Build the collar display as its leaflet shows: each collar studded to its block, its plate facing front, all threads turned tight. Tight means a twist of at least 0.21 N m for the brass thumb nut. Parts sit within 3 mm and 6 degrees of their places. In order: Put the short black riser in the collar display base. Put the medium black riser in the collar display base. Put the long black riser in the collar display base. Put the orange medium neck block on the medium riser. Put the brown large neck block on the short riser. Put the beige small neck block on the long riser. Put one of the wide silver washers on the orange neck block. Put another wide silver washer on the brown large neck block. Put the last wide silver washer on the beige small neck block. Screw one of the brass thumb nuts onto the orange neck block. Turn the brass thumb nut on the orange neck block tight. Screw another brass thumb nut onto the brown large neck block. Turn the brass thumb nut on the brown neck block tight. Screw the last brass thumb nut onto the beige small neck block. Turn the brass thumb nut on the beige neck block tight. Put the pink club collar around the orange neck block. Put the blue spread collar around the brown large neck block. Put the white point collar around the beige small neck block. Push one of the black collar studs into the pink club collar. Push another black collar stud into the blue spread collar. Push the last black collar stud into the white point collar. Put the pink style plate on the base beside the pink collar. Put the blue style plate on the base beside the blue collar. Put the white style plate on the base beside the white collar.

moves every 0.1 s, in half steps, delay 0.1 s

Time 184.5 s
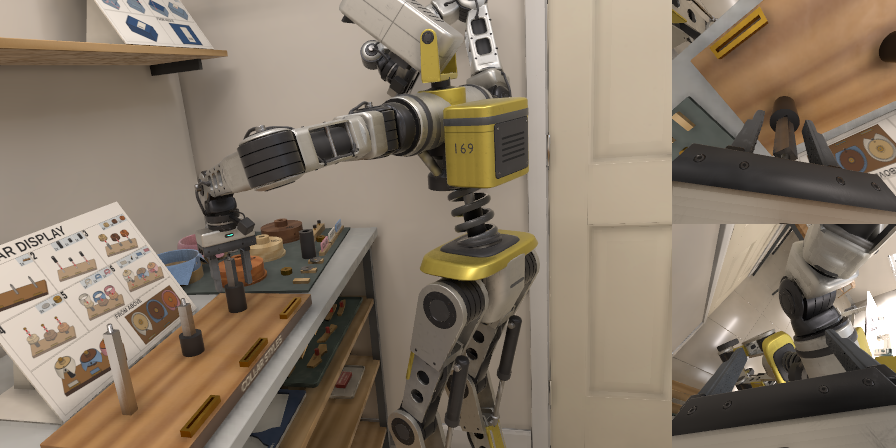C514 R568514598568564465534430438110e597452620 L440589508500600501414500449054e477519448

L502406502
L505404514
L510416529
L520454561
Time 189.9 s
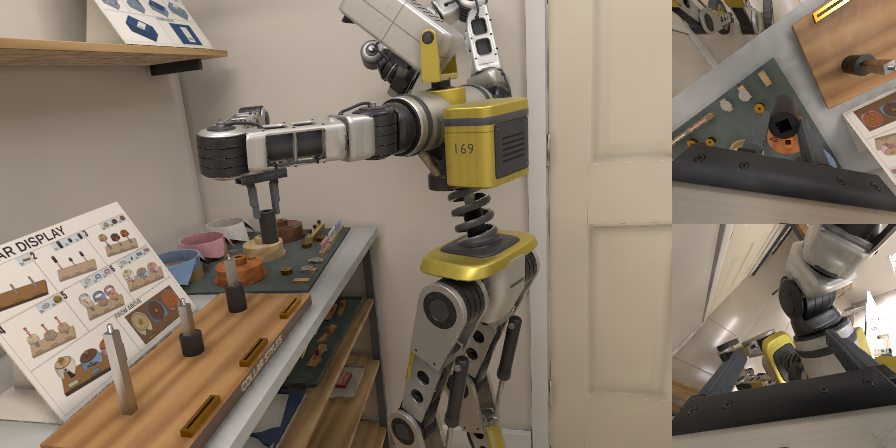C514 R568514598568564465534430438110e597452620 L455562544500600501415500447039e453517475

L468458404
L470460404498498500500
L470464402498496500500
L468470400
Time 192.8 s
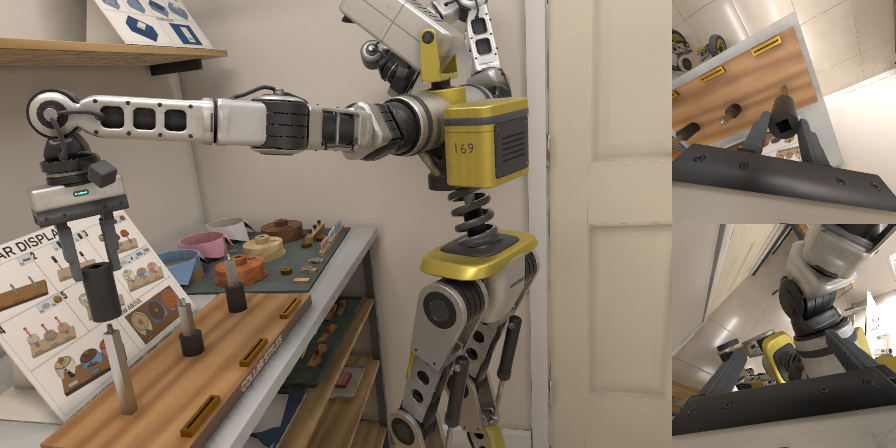C514 R568514598568564465535430438110e597452620 L415548421500600500421500439039e481506446

L500534500
L500536500
L500548500
L500564500
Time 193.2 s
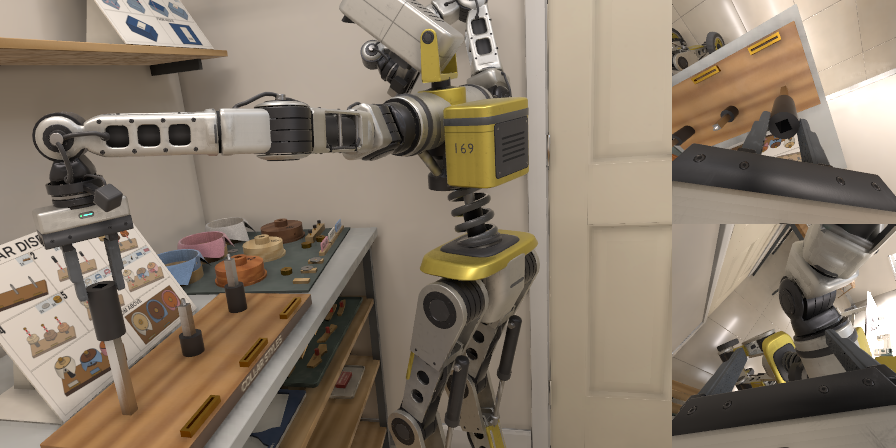C514 R568514598568564465535430438110e597452620 L415556421499600501421500439039e483508445

L500576500
L500584500
L500586500
L500580500
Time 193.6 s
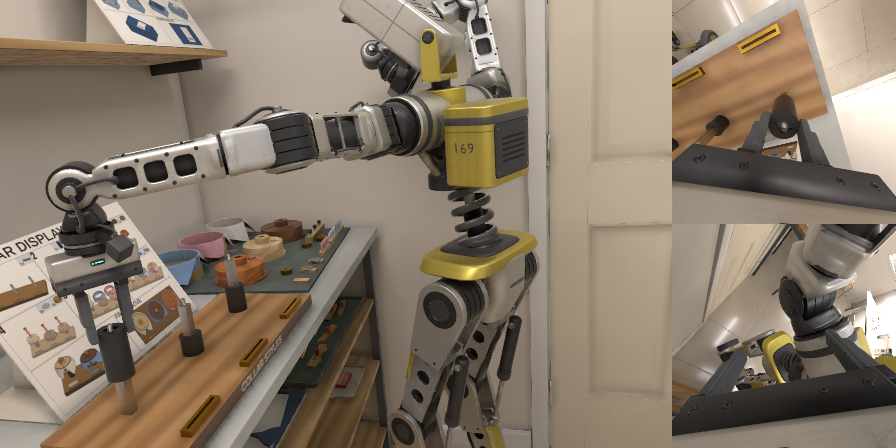C514 R568514598568564465535430438110e597452620 L415574421499600501421500439039e483512444

L500564500
L500544500
L500520500
L502506500498500500516
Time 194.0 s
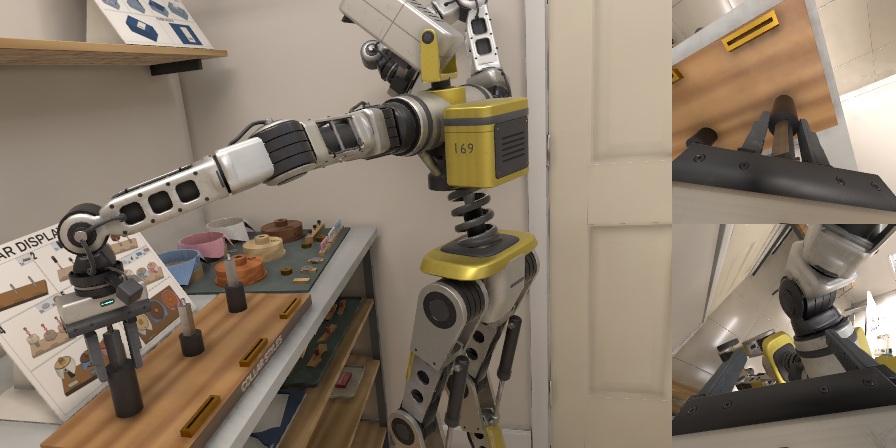C514 R568514598568564465535430438110e597452620 L415587421499600501421500439039e481516445

hold
L500498500500500500500
hold
hold
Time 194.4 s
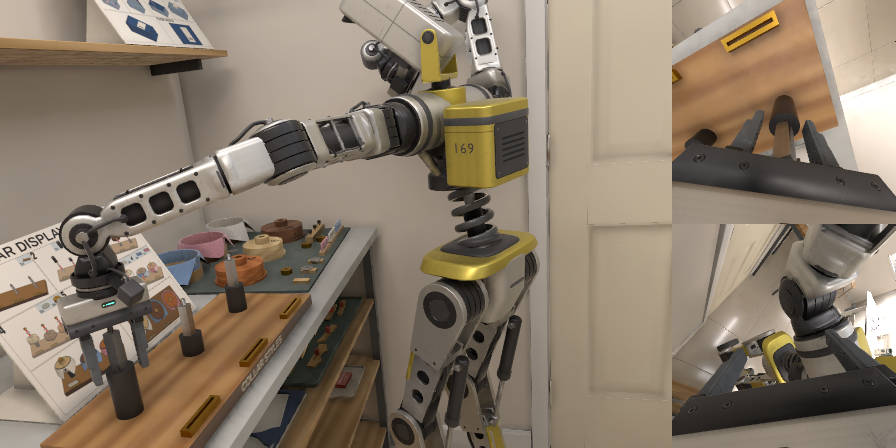C514 R568514598568564465535430438110e597452620 L415587421499600500421500439055e482516445

hold
L500478500
L500452500
L502426500
L502408504500500500510
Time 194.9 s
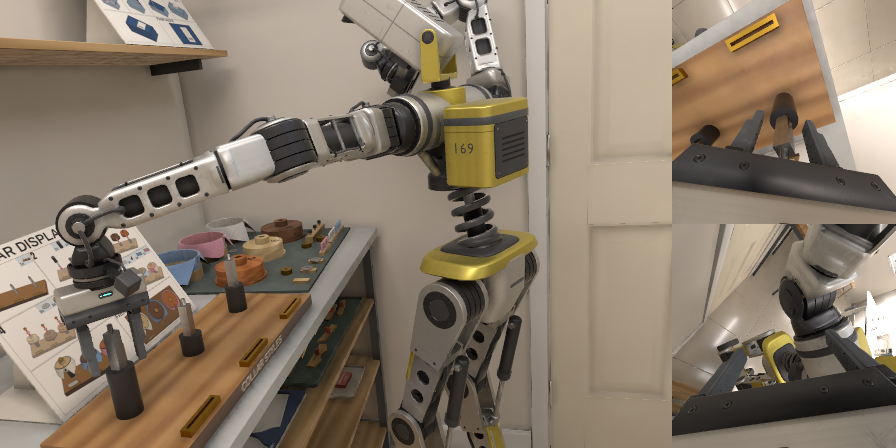C514 R568514598568564465534430438110e597452620 L415582421499600501421500439055e482515444

L503404516500498500500
L504418536500494500500
L508454568500492498500
L512490595500488498500
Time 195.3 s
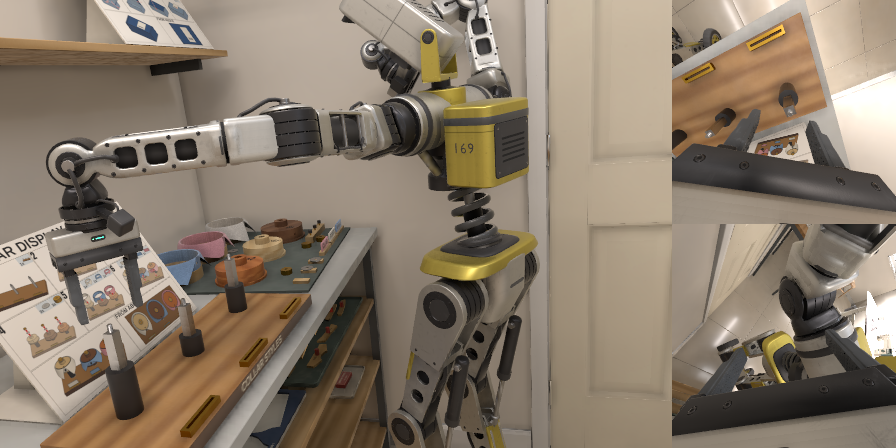C514 R568514598568564465535430438110e597452620 L416562425499600500422499438065e486509443

L512506607500486500500
L512508609502486500500
L512508609502486500500
L512508607502486500500
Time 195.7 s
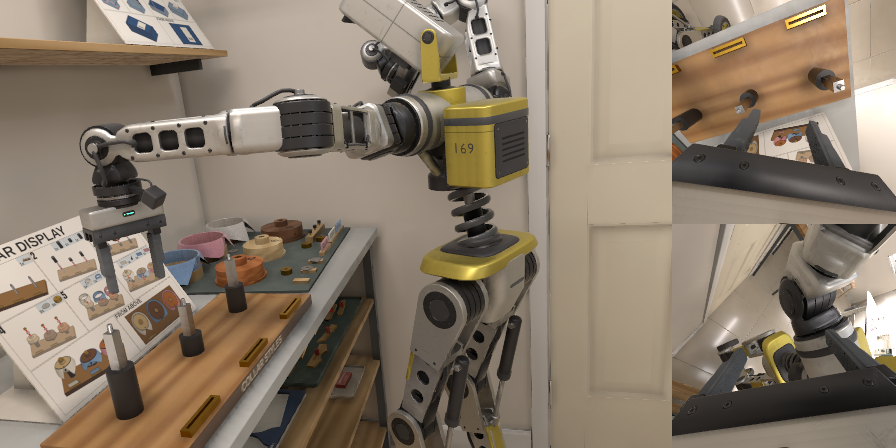C514 R568514598568564465535430438110e597452620 L418561447499600500428499430065e491507441

L514508607502486498500
L512508609502486498500
L512508609502486500500
L512506607502486500500
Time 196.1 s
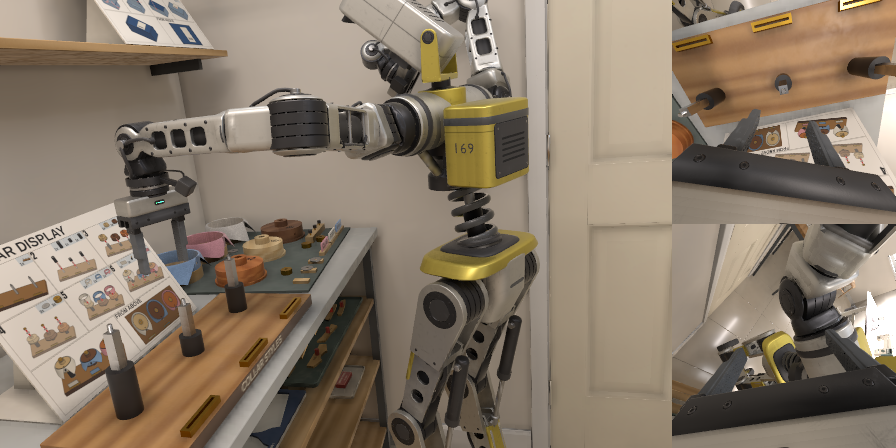C514 R568514598568564465535430438110e597452620 L421563470500600500436500423065e488507442

L512506605500486500500
L512506601500486500500
L511506580502490498500
L507504554502492498500
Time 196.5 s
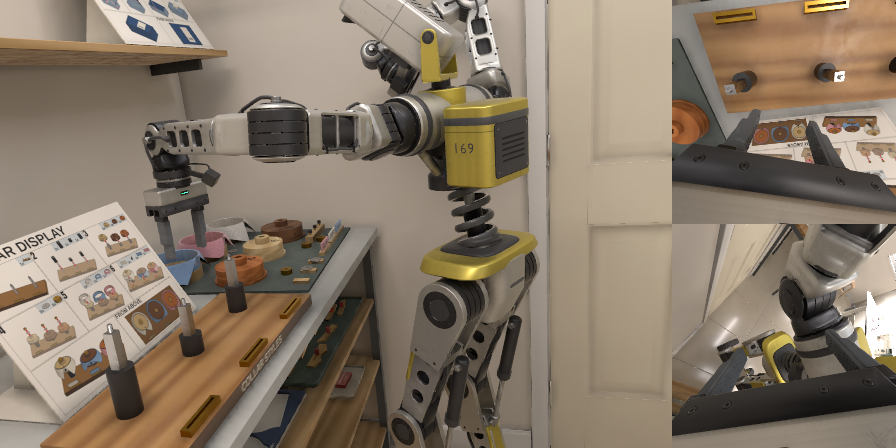C514 R568514598568564465535430438110e597452620 L424564493499600500445499417065e480509447

L504502528
hold
hold
hold
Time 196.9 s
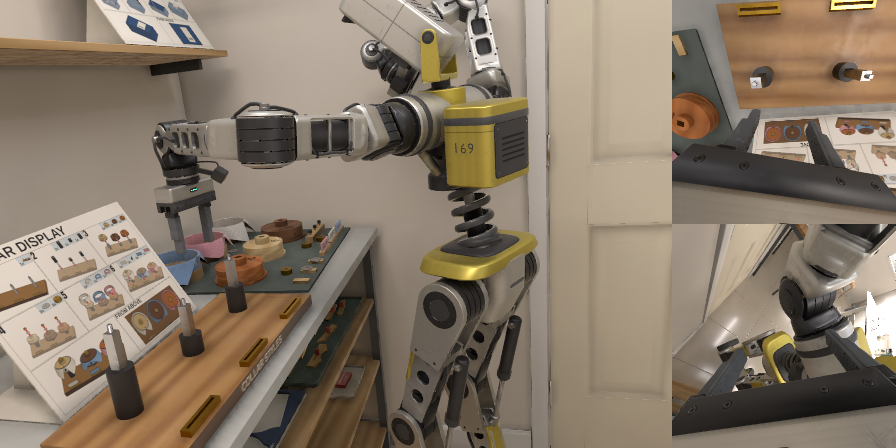C514 R568514598568564465535430438110e597452620 L426565501500600500448500415065e476511449

B500500495
B500500483
B500500470
L500500502 B500500468
B500500479
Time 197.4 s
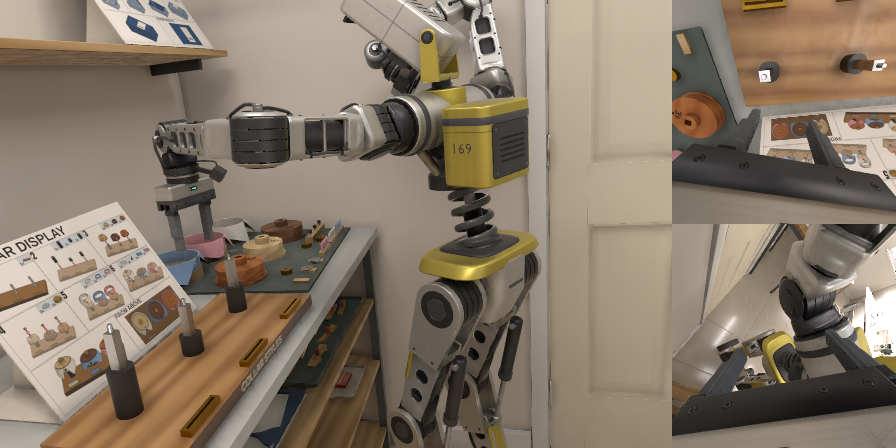C514 R571514597566564462531430436110e601452619 L424565508500600500444500417065e472511453

hold
hold
hold
hold
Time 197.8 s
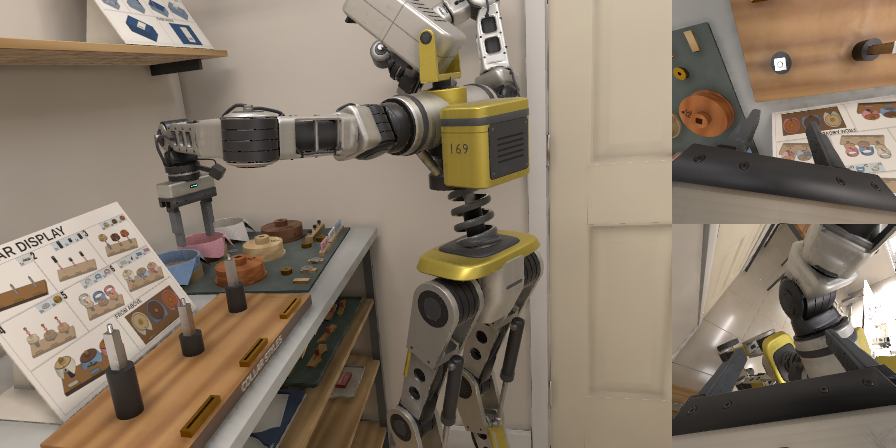C514 R573514597565564460529430435110e604452617 L423565513500600500441500420065e468511457

L500500504
L501506518500496500500
L504512540500492500500
L508518566500488500500
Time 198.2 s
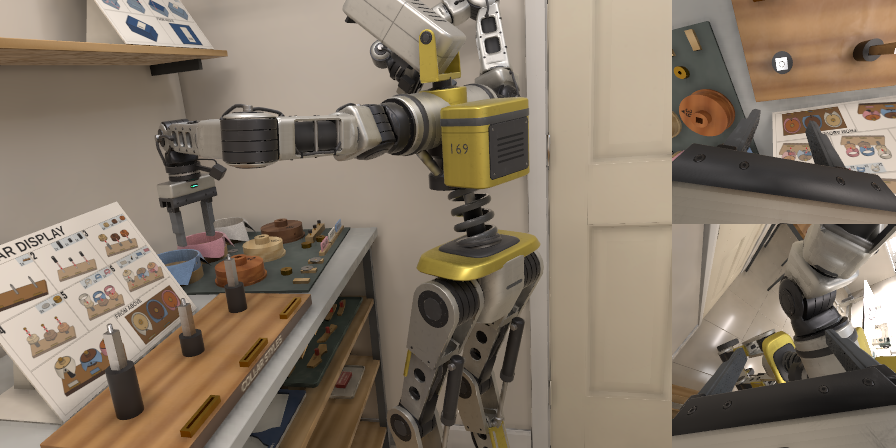C514 R573514597565564460529430435110e604452617 L423565515500600500442500419065e468511458

L511522586500484500500
L511526593500482500500
L510526596500484500500
L510526598500484500500
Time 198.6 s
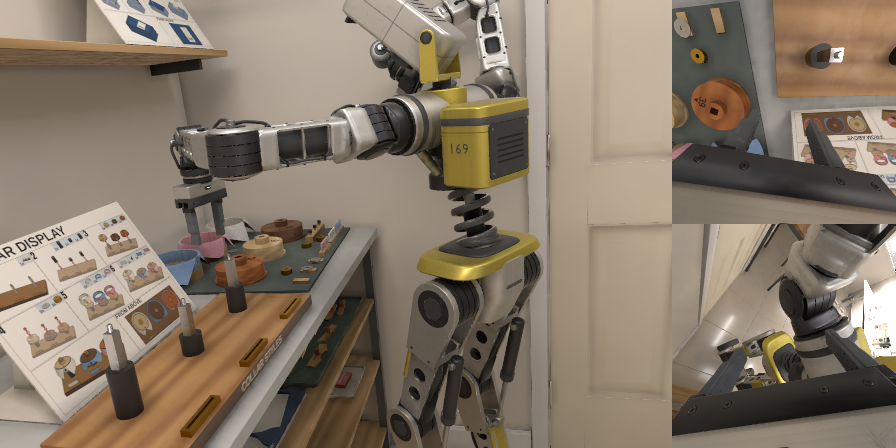C514 R573514597565564460529430435110e604452617 L425570532500600500451500413065e458517468

L512528597500482500500
L512528597500482500500
L510526596500482500500
L509528590500484500500
